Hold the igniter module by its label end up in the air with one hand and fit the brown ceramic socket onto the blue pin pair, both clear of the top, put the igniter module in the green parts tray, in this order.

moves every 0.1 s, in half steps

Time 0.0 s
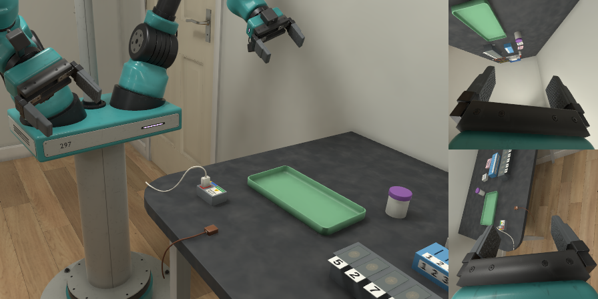C524 R439562419575558468441536428094 L542549522555557439584464541094

R500500500500500500460 L500500500500500500470
R503502497497496503460 L495500493501506498500
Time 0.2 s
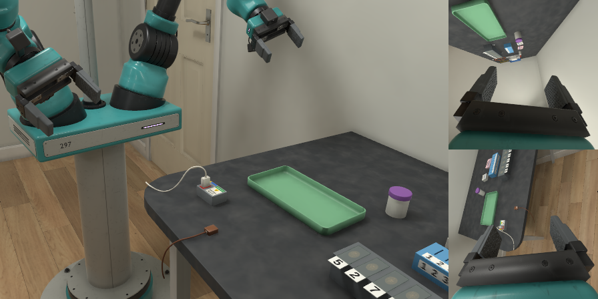C524 R439562419575558468441536428086 L542549522554557439584464541084

R506506492494490508460 L491500482504516493500
R513512485490482515460 L483502468507528488500
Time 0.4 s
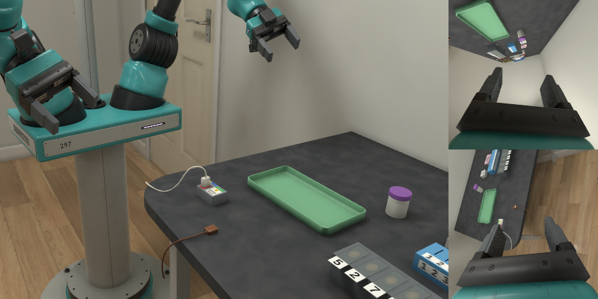C524 R440563418574560470444531424068 L541549519552557436585460534066

R516514480486478520465 L474506456510538485500
R519516477484476523500 L470510445510544482500
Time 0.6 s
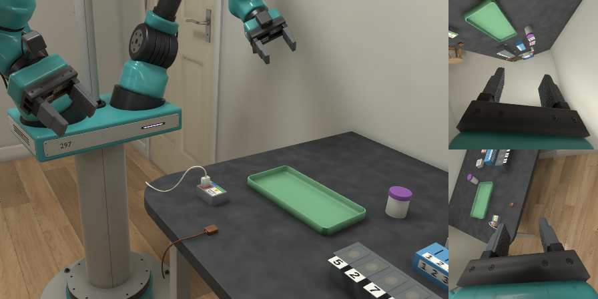C524 R442564416572564473449523417050 L538550514545557431587454518064

R520516475484474523500 L467512442511546480500
R522516474485474521500 L466514441512546482500
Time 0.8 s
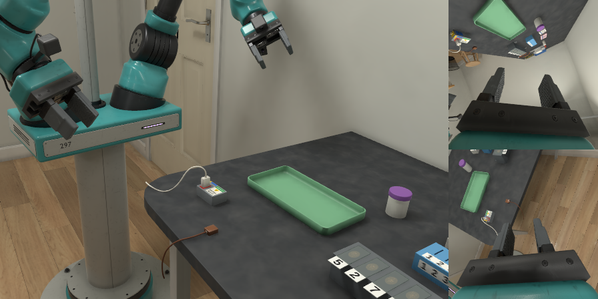C524 R444566413569569476456513411038 L534552507536557426585447501064

R522516474484476520500 L464518442514546483500
R522516474482476522500 L464522442514546483500
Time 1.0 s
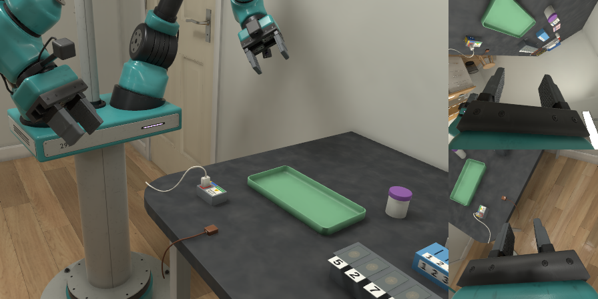C524 R446568410566572478464505407038 L530554501527559424580442483064

R520516475484476523500 L466522441512544482500
R520516472484474523500 L464526437514546480500
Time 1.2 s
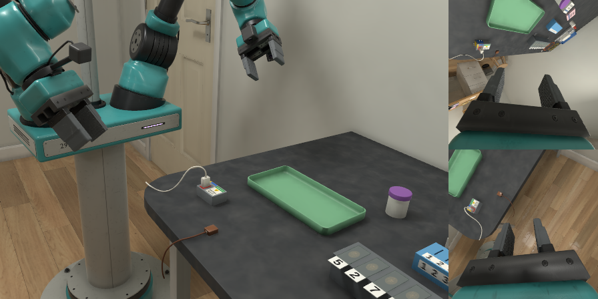C524 R448570407561577480473496404038 L527557494518562424572438467064

R519516474484474520500 L464528440515544481500
R520516472484474520500 L464532440515544481500
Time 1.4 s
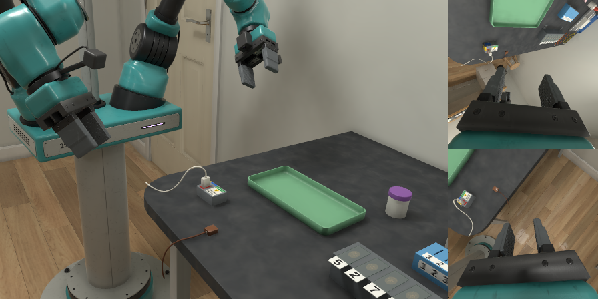C524 R451571404557580481484489402038 L523560488510565425560436452064

R517516476485476521500 L464532442515544481500
R517516476484476523500 L464534440516544480500
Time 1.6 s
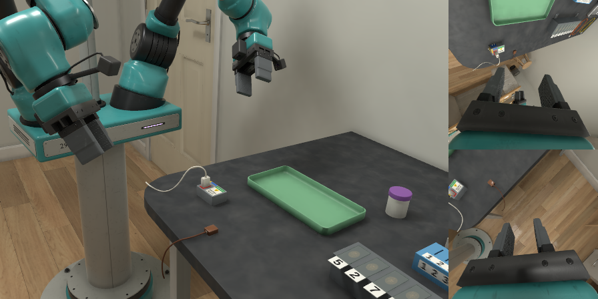C524 R453573401552583482495482402038 L519564481502569428546435439064

R516514477482476522500 L466534444515542479500
R515516476482474522500 L464540442516544477500
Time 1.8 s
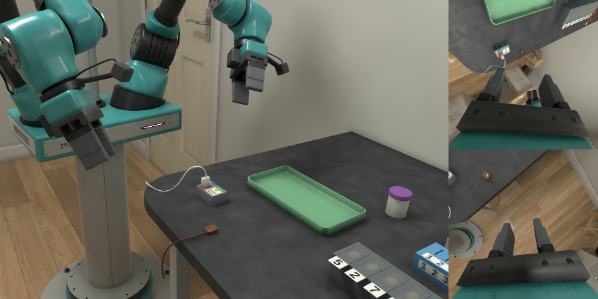C524 R454575399547586481506475403038 L515568474497574433530436429064

R512514482485474521500 L469540446515542479500
R512514482485474521500 L469542449516542477500
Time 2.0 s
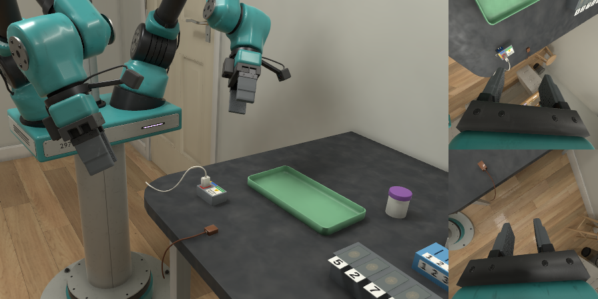C524 R456576397542589481518471406038 L512573469493578438513439421064

R510514485485476521500 L471542450516540477500
R507514485482476522500 L472544452517540476500
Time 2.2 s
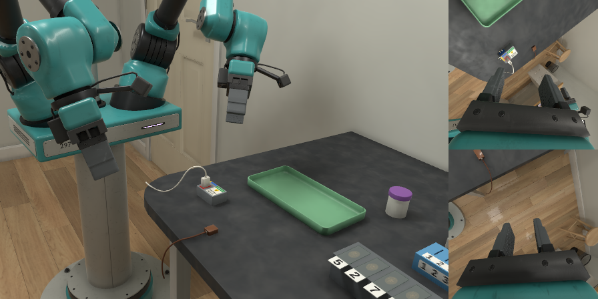C524 R457578395536591479529468410038 L509577463491583445495445417064

R505514488482474522500 L474544456517540476500
R502512494486478520500 L477544458516540474500
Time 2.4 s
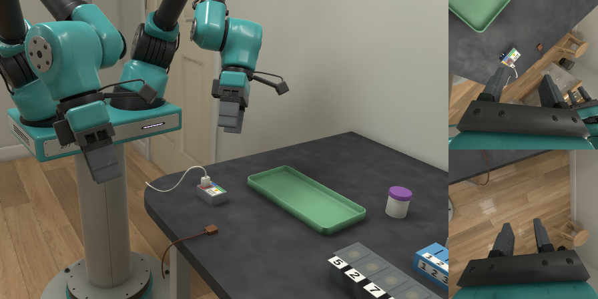C524 R457579394531592476540465416038 L506582458491588452477452416064

R501510496489482517500 L480544461517540473500
R500506497492488509500 L483544468517538473500
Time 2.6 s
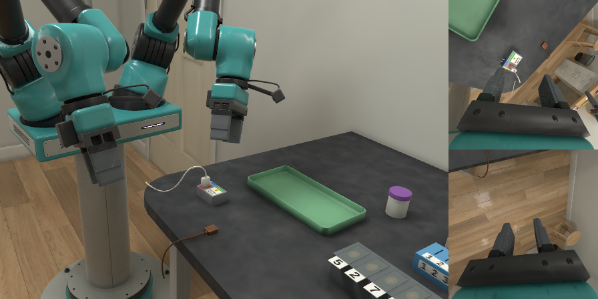C524 R457580393528593475547464420038 L504587454494591460460461417064

L484544472517538473500
L487542474518538471500
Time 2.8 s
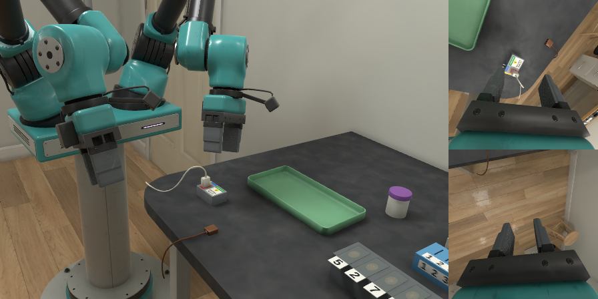C524 R457580393527593474548464420038 L503592451498594467444472422064

R500500500500500500500 L491542480520536470500
L496536486517532473500
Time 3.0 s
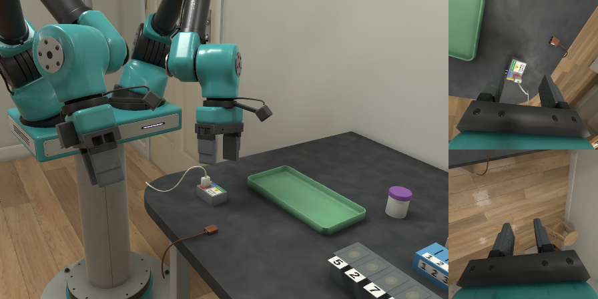C524 R457580393527593474548464420038 L502596449505596474432484429064

L498532493515528476500
L500524497511522480500
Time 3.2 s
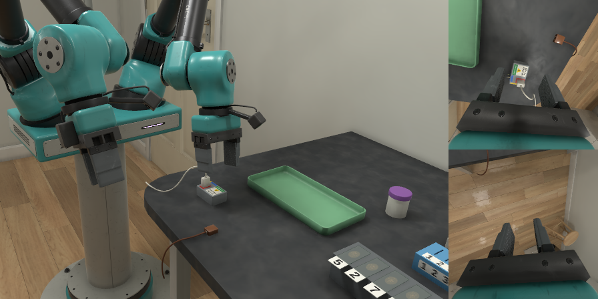C524 R457580393527593474548464420038 L502599448511597478424494436064

L500516500509516486500
L503508500504508493500
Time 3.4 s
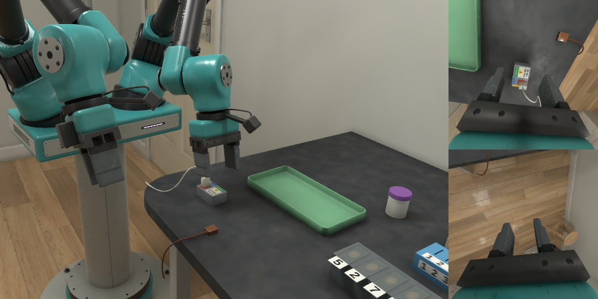C524 R457580393527593474548464420038 L502601448514597480420499439064

hold
hold
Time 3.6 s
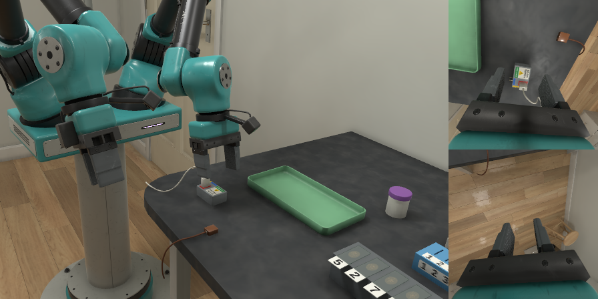C524 R457580393527593474548464420038 L502601448515597480420500440064

hold
hold
L501514498
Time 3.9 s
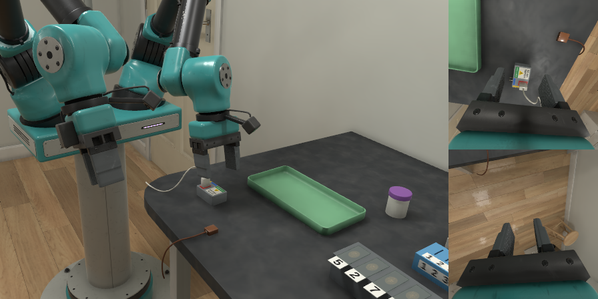C524 R457580393527593474548464420038 L502601448515597480420500439064

L502530494
L504542493
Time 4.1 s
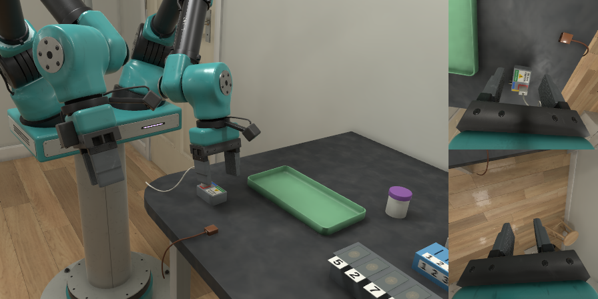C524 R457580393527593474548464420038 L502605447515597480420500439064

L505544491500498500500
L506548492
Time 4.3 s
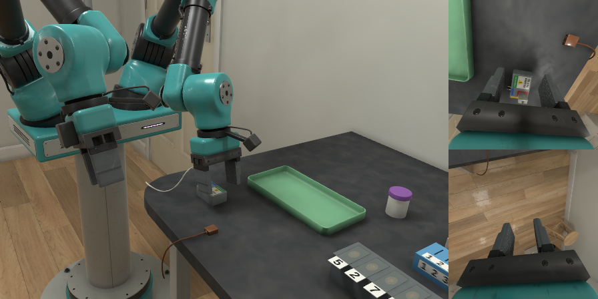C524 R457580393527593474548464420038 L503611447515597481421500439064

L505546494500500500500
L504536495
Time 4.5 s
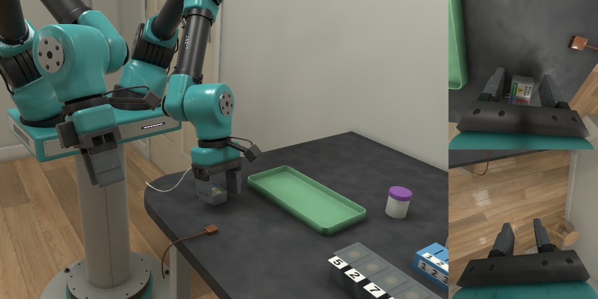C524 R457580393527593474548464420038 L504616446514597481421500439064

L503520497
L501510498
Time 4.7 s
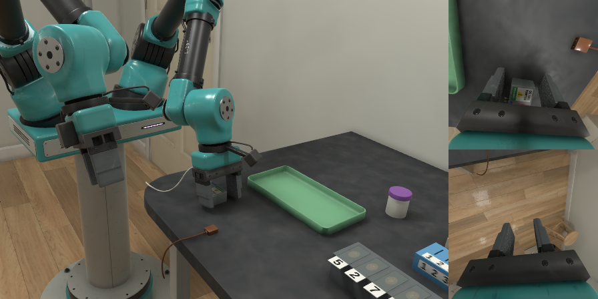C524 R457580393527593474548464420038 L504617446515597481421500439064

hold
hold
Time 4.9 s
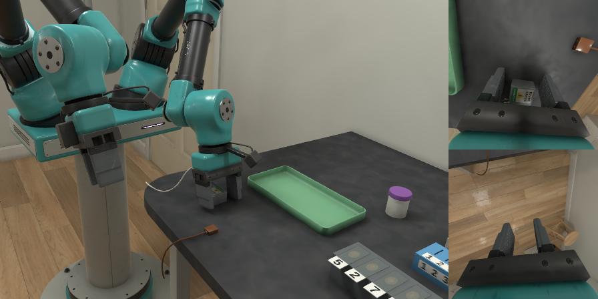C524 R457580393527593474548464420038 L504618446515597481421500439064

L498498499500500500460
L498498499500500500460
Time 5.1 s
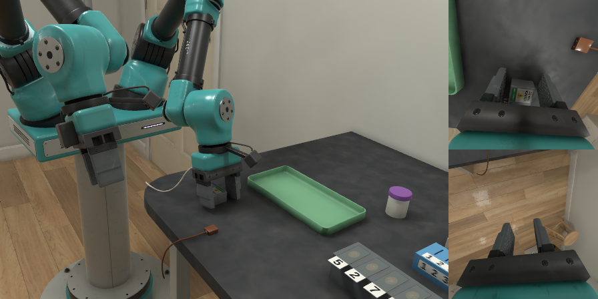C524 R457580393527593474548464420038 L504617446515597481421500439054

L500500500500500500460
L500500500500500500460
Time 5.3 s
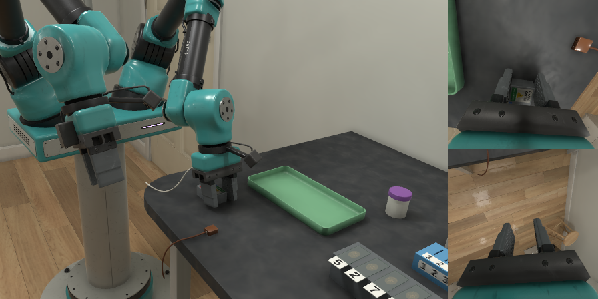C524 R457580393527593474548464420038 L504617446515597481421500439040

L500500500500500500460
hold
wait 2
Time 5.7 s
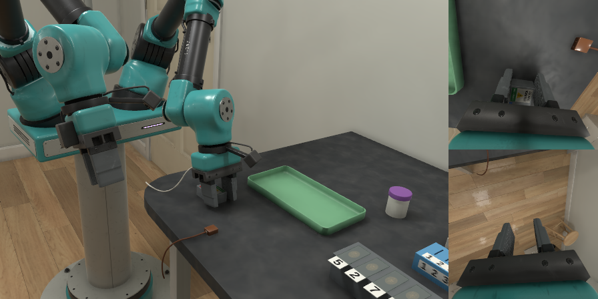C524 R457580393527593474548464420038 L504617446515597481421500439039

L502474501
L502448501
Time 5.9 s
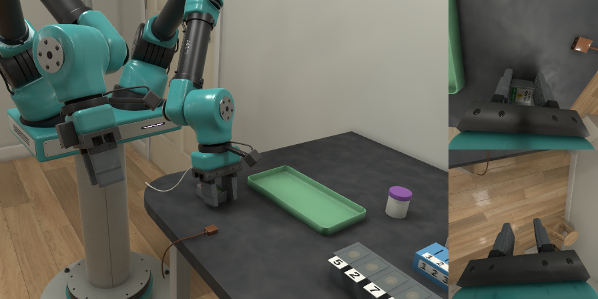C524 R457580393527593474548464420038 L504615446515597481421500439039

L502430501489500504500
L504424501478500508500
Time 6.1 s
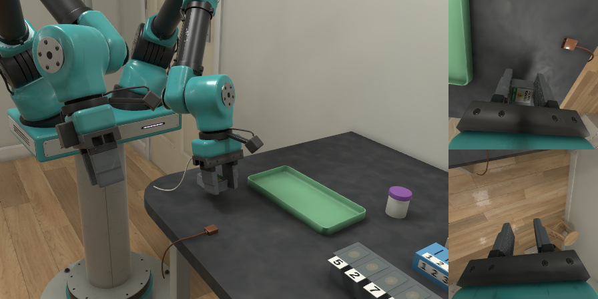C524 R457580393527593474548464420038 L504608446514596477421497439039

L509426502473498511500
L509428502469498513500
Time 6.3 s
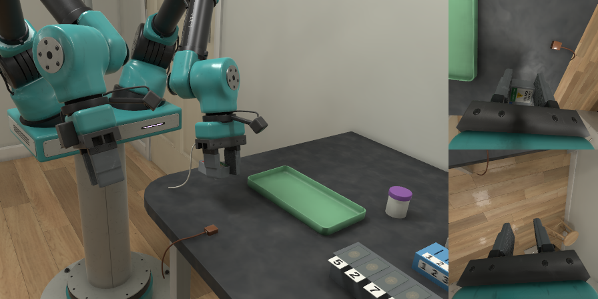C524 R457580393527593474548464420038 L505600446510594467421488439039

L509434502469498516500
L510438503469498516500
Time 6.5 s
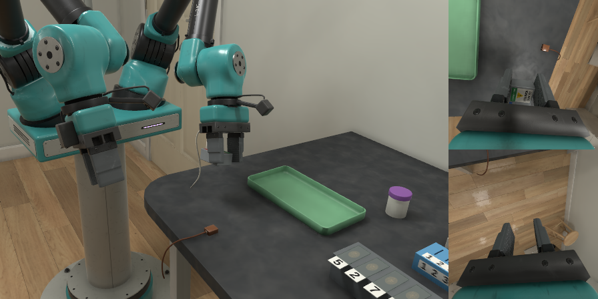C524 R457580393527593474548464420038 L506592446506590457423476441039

L513438506468498517500
R503502503 L515440507469498519500
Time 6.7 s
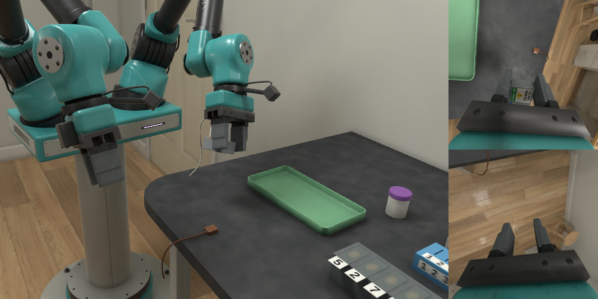C524 R457580393527593474548464420038 L507585447501584446425465444039

R518512512502500504500 L515444507471498520500
R538524523506500508500 L515446510471500520500
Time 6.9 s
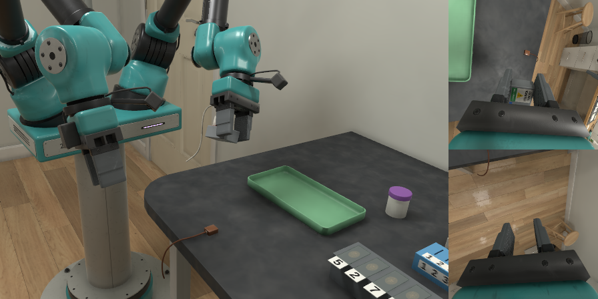C524 R459581395526593475549465420038 L509579447495577437429453448039

R557532534510500510500 L515450510472500521500
R570538544511500512500 L515450510473502524500
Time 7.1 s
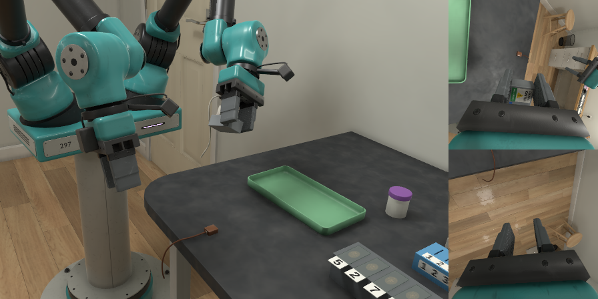C524 R465585398523595478550469419038 L510573449490570429432443453039

R576538546511500512500 L518454510473502524500
R574536545511500512500 L517460511474502525500
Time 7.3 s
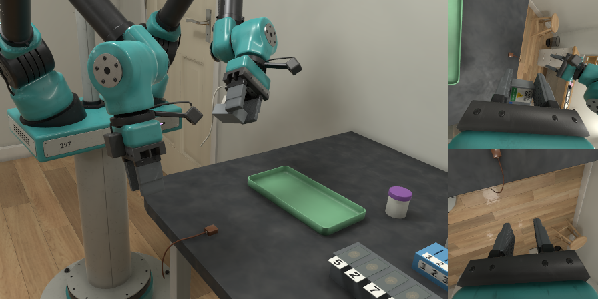C524 R473589403518597482551475418038 L512568450483561422438433461039

R573538547511500512500 L517460511474504525500
R571540545511500512500 L517464511477506525500
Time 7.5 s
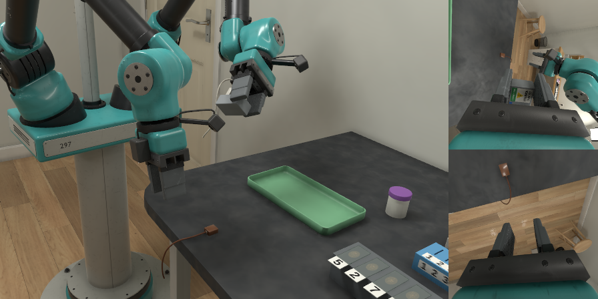C524 R481593409514598486552481417038 L514564451477551417444423468039

R570546544514500511500 L517468511478506526500
R567550542514500514500 L515470510478508526500
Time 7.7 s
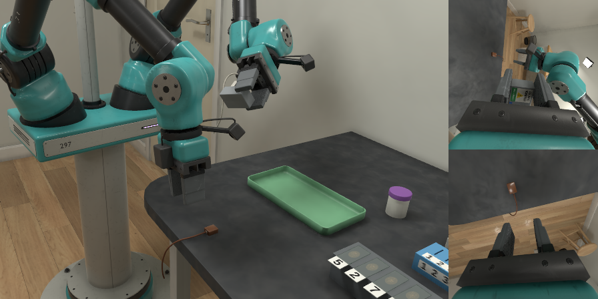C524 R489598414509599491553488416038 L516560452471541414451416476039

R547550531514500514500 L511476509481508523500
R529546521513500513500 L509484508486506517500
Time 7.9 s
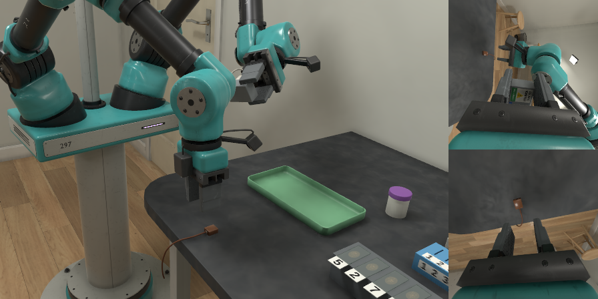C524 R494604418503600497554495416038 L517557454465532412458411484039

R512528507508500506500 L505492504492504509500
hold
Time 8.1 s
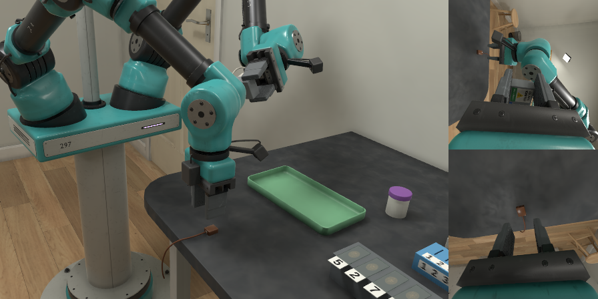C524 R496607419500600500554500416038 L518556454462528412462409488039

R498500499500500500500
hold
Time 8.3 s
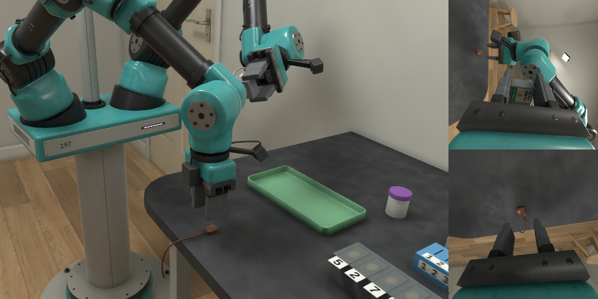C524 R496607419500600500554500416038 L518556454462528412462408488039

hold
hold
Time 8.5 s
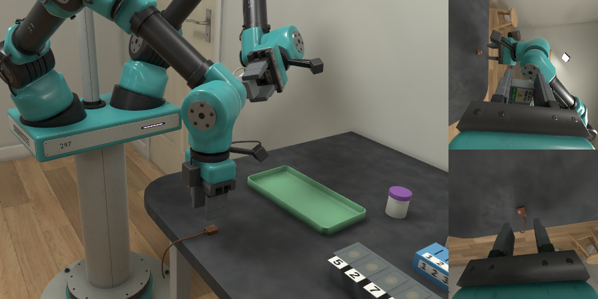C524 R496607419500600500554500416038 L518556454462528412462408488039

hold
hold
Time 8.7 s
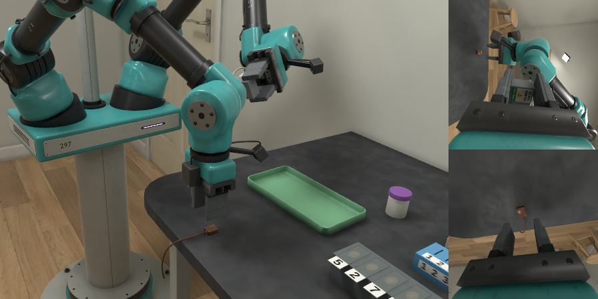C524 R496607419500600500554500416038 L518556454462528412462408488039

hold
hold
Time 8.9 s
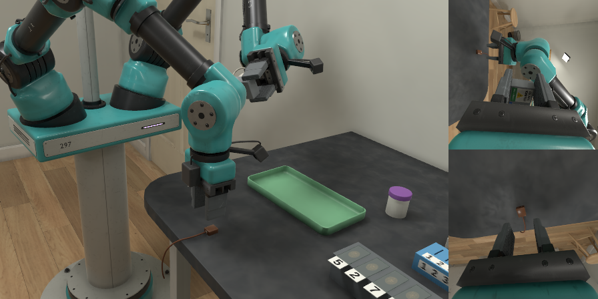C524 R496607419500600500554500416038 L518556454462528412462408488039

hold
hold
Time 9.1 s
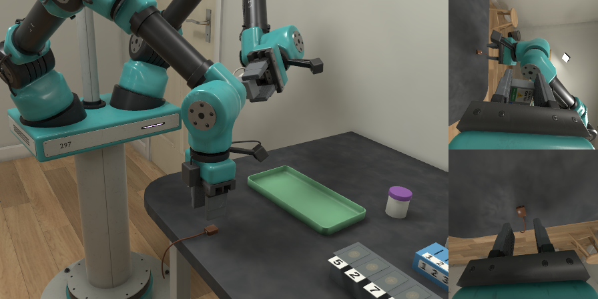C524 R496607419500600500554500416038 L518556454462528412462408488039

R498518499500498500500
R496538499500496500500
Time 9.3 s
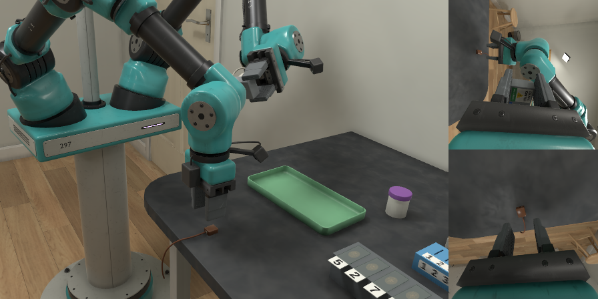C524 R496609418500600500554500416038 L518556454462528412462408488039

R493550499500496500500
R494550501500496500500
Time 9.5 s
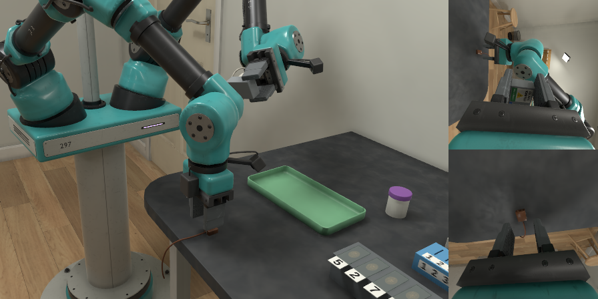C524 R495614418500600500555500417038 L518556454462528412462408488039

R497538500
R498524499
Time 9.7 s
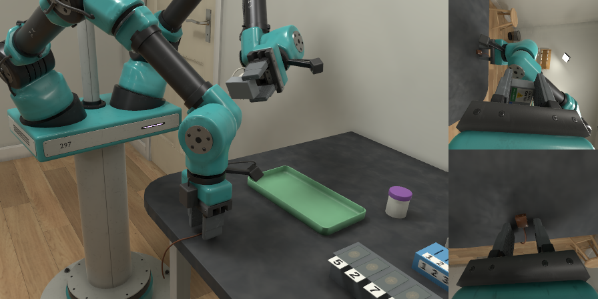C524 R495618418500600500556500417038 L518556454462528412462408488039

hold
R500504500
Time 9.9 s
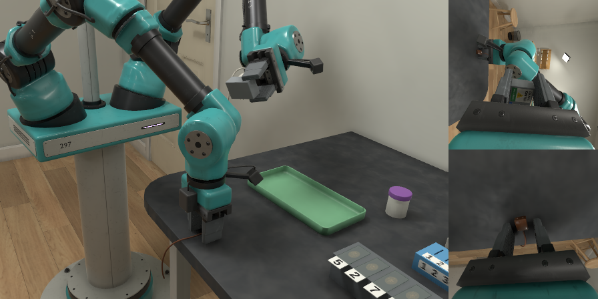C524 R494620418500600500556500417038 L518556454462528412462408488039

R500500500500500500462
hold
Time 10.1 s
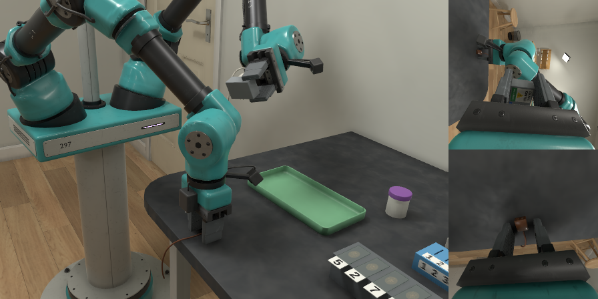C524 R494620418500600500556500417036 L518556454462528412462408488039

hold
hold
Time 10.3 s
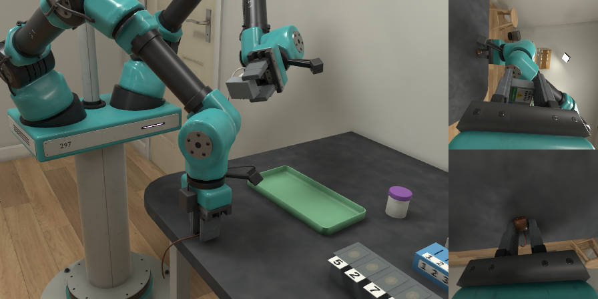C524 R494620418500600500556500417018 L518556454462528412462408488039

hold
hold
